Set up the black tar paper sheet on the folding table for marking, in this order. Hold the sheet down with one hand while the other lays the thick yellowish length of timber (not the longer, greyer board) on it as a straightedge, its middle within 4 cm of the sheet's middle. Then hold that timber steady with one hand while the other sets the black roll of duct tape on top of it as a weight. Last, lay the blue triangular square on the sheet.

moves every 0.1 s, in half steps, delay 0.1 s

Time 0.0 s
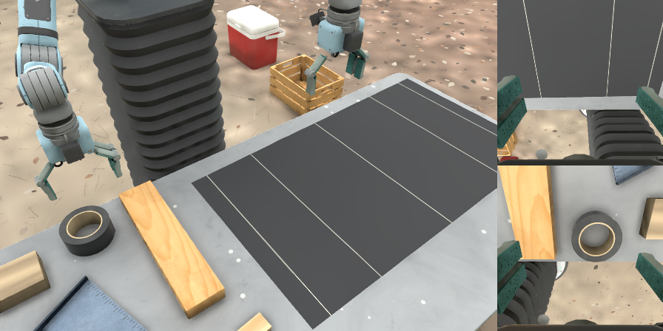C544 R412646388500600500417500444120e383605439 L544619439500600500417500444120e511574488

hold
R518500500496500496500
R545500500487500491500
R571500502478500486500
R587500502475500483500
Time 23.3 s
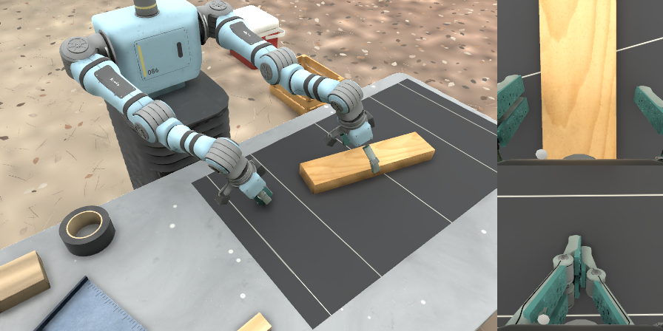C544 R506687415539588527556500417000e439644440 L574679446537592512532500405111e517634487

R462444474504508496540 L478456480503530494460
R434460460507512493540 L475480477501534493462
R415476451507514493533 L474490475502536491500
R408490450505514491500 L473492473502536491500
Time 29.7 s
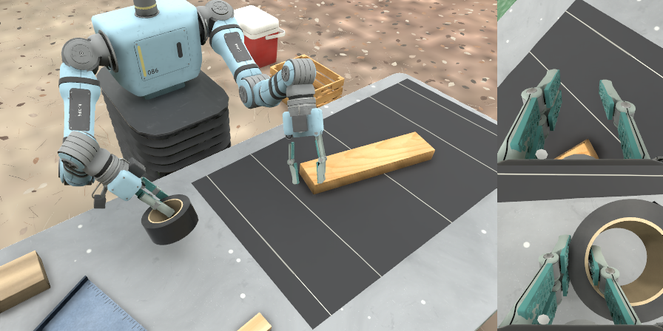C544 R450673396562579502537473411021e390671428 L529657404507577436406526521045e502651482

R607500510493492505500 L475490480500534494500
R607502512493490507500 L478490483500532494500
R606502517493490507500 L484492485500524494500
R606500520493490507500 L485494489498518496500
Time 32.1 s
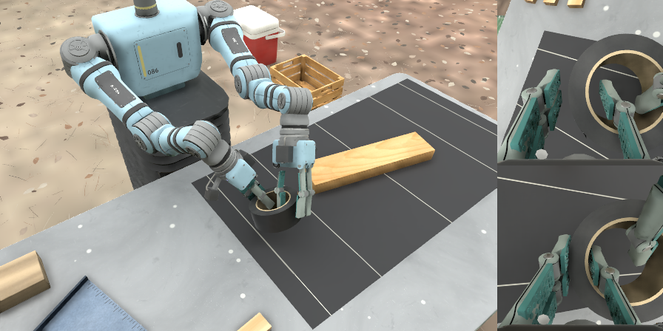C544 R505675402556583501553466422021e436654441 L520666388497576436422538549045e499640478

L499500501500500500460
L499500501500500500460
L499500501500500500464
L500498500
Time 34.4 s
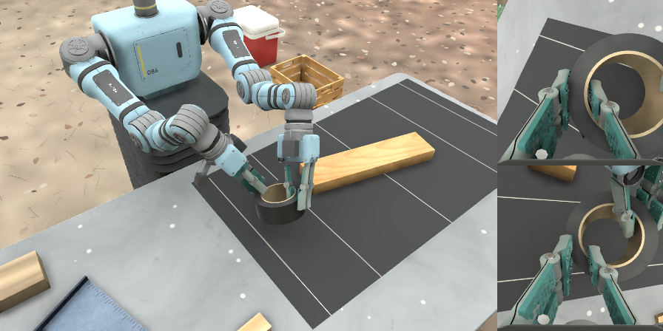C544 R500664404556582507547474416005e435651438 L527666395500577436416534541020e502646481

R524510521534520504500 L579502576508474512500
R524508521531518501500 L576502574508474512500
R523508523533518500500 L575502572506476511500
R525508523534520501500 L578502575505476512500
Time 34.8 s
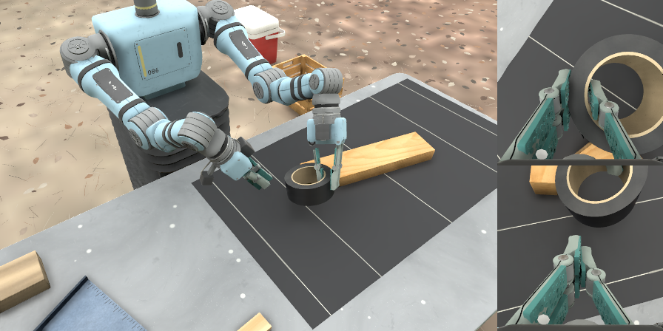C544 R505666409557580519535498406000e436647437 L545667411503580440407524528020e513650488

R525508523534520501500 L578504575506474514500
R525510523533520500500 L578502575508474512500
R524508521531520501500 L575502572508476512500
R524508521531520501500 L575500572506476511500
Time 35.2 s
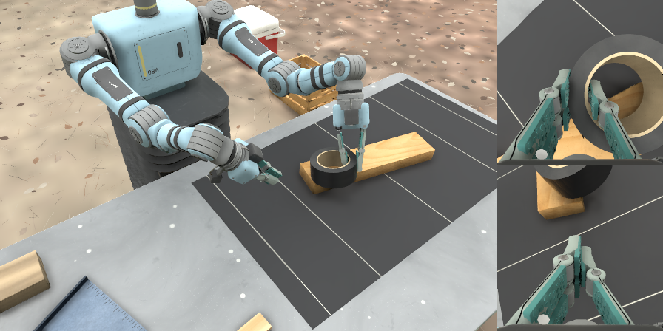C544 R511668413560574530520523405000e436645437 L562668427506583445402514511020e523649497

R524508521533518500500 L576500574506474511500
R524508521533518500500 L576502574506474511500
R525508520531520501500 L570500568506476511500
R525510520534520501500 L560500559506480508500
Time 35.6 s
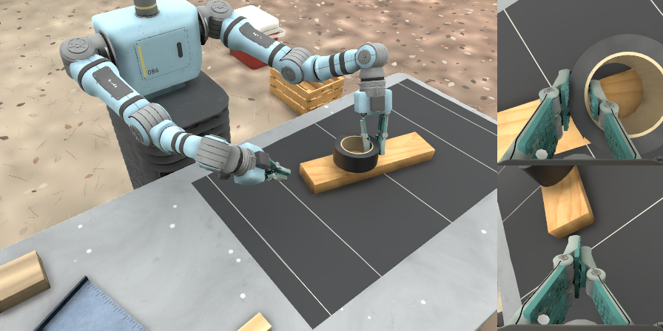C544 R516670418564566539507545411000e437645437 L579669442508586450400505493020e532643505

R522508520533518500500 L545498543504484504500
R524508519531520501500 L526496525503490503500
R524508519531520501500 L508496509
R524508521533520500500
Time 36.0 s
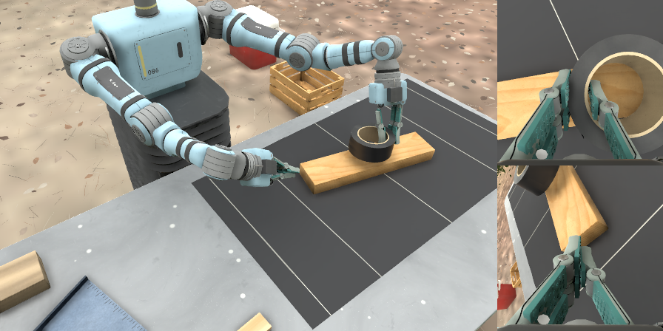C544 R522672422570556544494566425000e438645438 L590669452509588454402500481020e536635509

R524508521533518500500
R525508520531518501500
R525510520533520502500
R524510519531520501500
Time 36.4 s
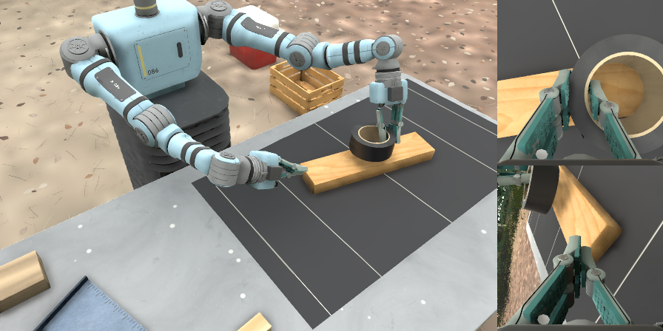C544 R528674427577545546484583446000e439648440 L590669452509588454402500481020e536635509

R524508519533520500500
R524508519533518500500
R522508520531518501500
R518506516526516501500
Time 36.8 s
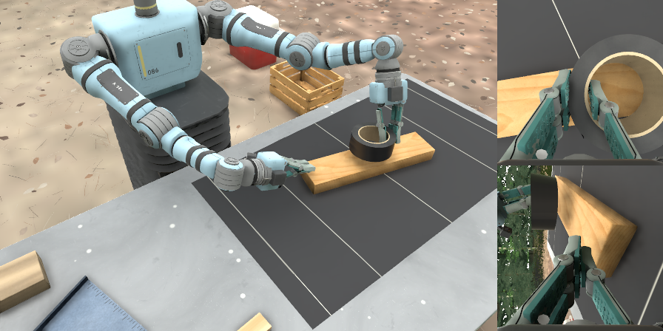C544 R533677431583534545478593471000e439652444 L590669452509588454402500481020e536635509

R513506512518512500500
R509504508511508499500
hold
hold
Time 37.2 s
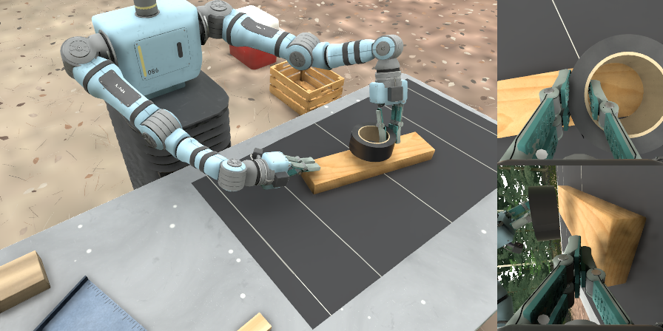C544 R537678434587528541475596487000e440657447 L590669452509588454402500481020e536635509

R499500499500500500500
hold
R500502500
R500512500
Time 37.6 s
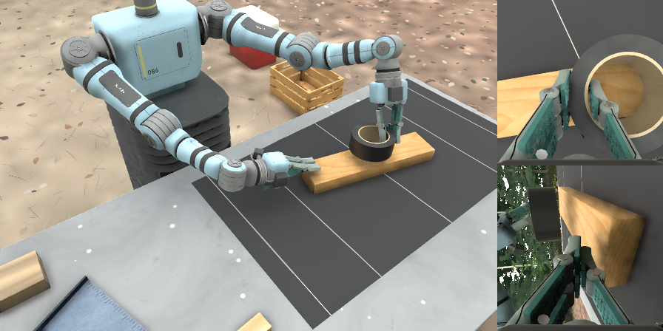C544 R537678434587527541475596488000e440657447 L590669452509588454402500481020e536635509

R500520500500498500500
R499514499
R499506499
R497506500
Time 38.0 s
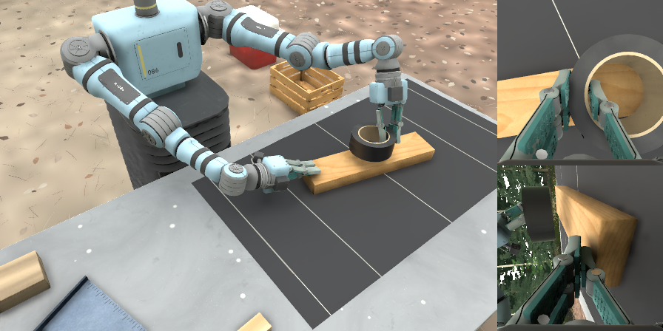C544 R537681434587527542476596488000e440653445 L590669452509588454402500481020e536635509

hold
hold
L503516497504500501500
R499508499500500503500 L503530497507500501500
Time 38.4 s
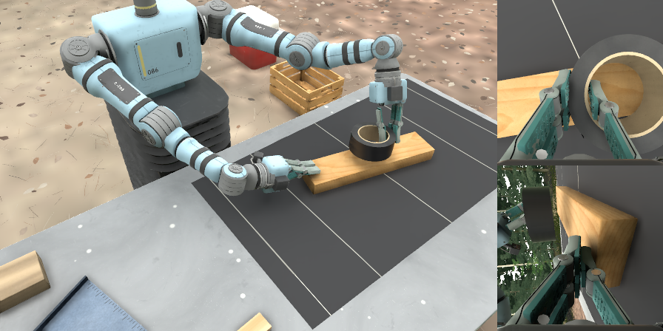C544 R537681434587527542476596488000e440653445 L590669452509588454402500481020e536635509

L501530496507500501500
R499506499 L501524496507500501500
L500514497
L501502499501500499525
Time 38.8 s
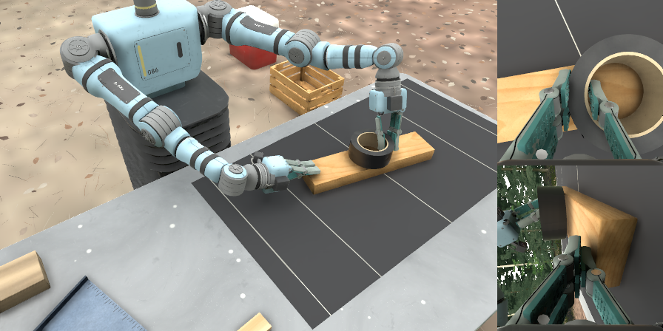C544 R537681434587527542476596488000e440652445 L590675451509591459402501481020e535631507

hold
L500500500
hold
R500506500
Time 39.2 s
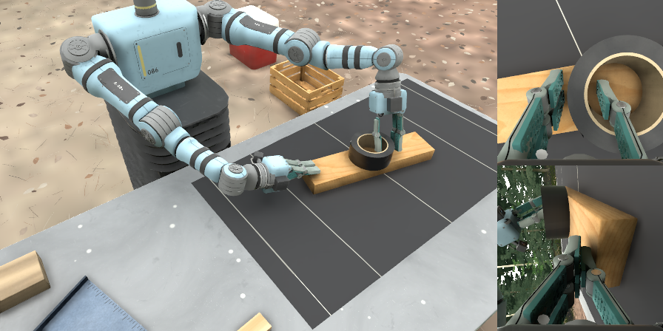C544 R537681434587527542476596488000e440652445 L591675451509591460402502481044e535631506

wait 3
R499506499
L500496500
L500474503
R497502497 L500448506500500500535
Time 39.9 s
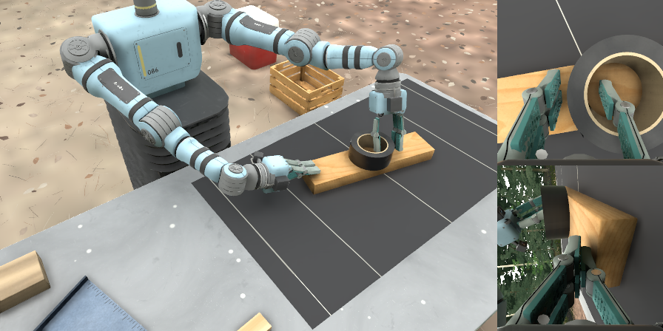C544 R537681434587527542476596488000e440652445 L591675451509591460402502481045e535631507

R485488489 L505428515499500499500
R470474479499500501520 L514426526497500495500
R450468463499504507500 L535446542492500488500
R431472449497508516500 L557470556489500482500
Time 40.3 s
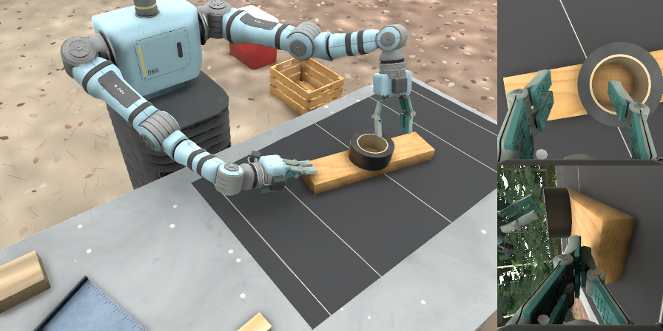C544 R534678431587528542475596488000e438658446 L592661455511590458402503481075e536627508

R420484439496512523500 L569482564486500480500
R417498437496516526500 L569484564487500478500
R411504431494516527500 L566484561489500479500
R411502431493516529500 L558484555488500481500
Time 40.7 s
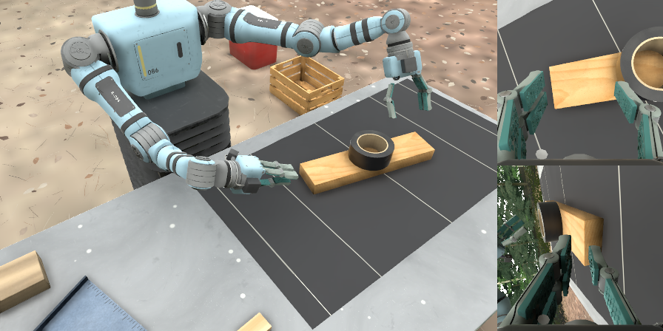C544 R517674419585542532459591488020e430666444 L607656468524583450403516480080e541630519

R411502431495516530500 L549486544491498484500
R411504431495518530500 L537490533494498486500
R413504433496518529500 L521494516
R410502433496518529500
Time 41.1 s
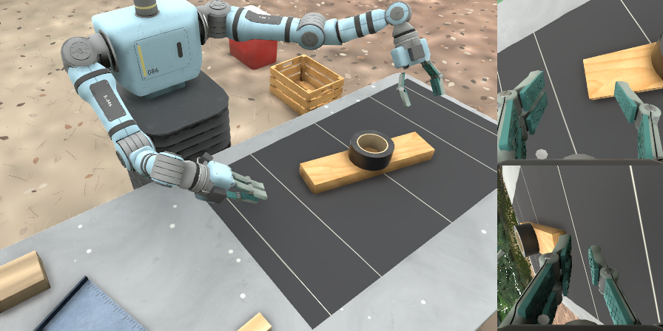C544 R497675404577561519440579492020e422667437 L617653478533576444406525479080e544628526

R408502431495518530500
R408502434495518530500 L499500499
R407502436496520529500
R406502437496520529500
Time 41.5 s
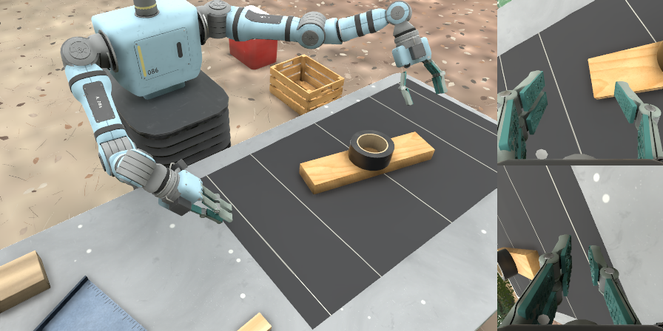C544 R477675390564576508424565499020e413663429 L618653478534576444406526478080e544628527

R404502439497520530500
R403500437495520530500
R403502437492522527500
R402500439490524523500
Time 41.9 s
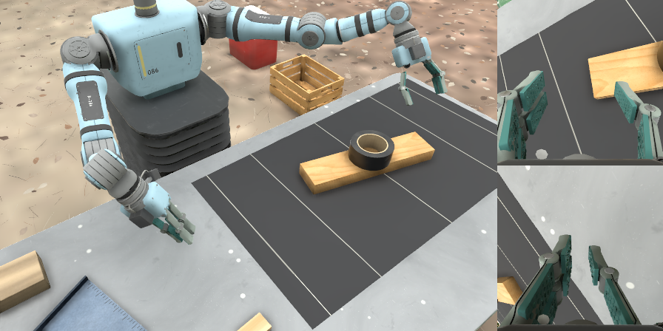C544 R457676377548588498413548509020e406658423 L618653478534576444406526478080e544628527

R400500440488524522500
R400502443489524525500
R402502445492522527500
R405500447497522530500
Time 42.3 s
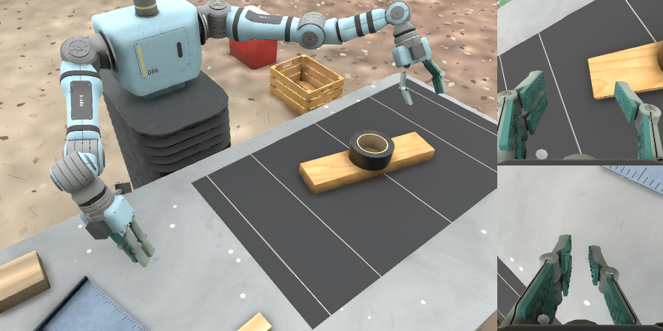C544 R435676364532594485409534522020e397655419 L618653478534576444406526478080e544628527

R411498453505520531500
R420498461507516528500
R416498459503518527500
R411498458497520527500
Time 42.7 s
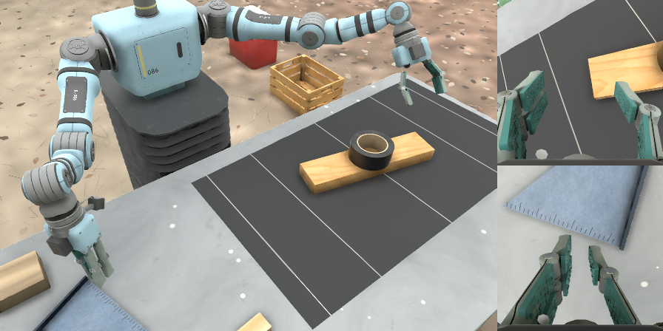C544 R416676355510598486408515535020e395645415 L618653478534576444406526478080e544628527

R423498463496518523500
R442498472495514517500
R466496483
R490496493497502506500
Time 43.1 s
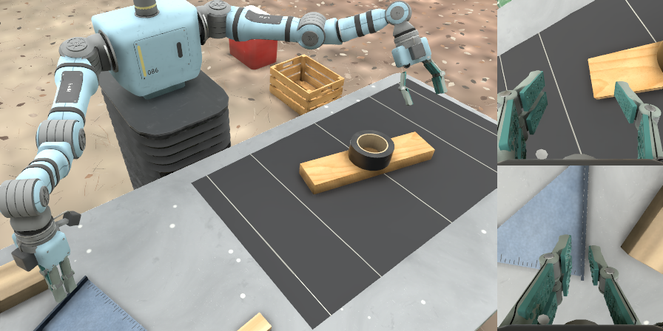C544 R399677347494599486411501546020e394635413 L618653478534576444406526478080e544628527

hold
hold
hold
hold
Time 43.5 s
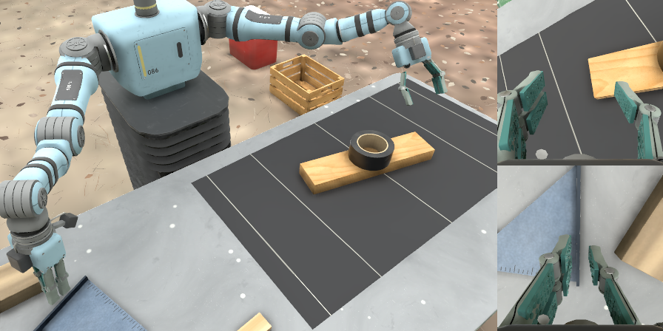C544 R398676347491599485412499547020e394634413 L618653478534576444406526478080e544628527

R500522500
R501544501
R501550501500500497500 L500500500
R500542500
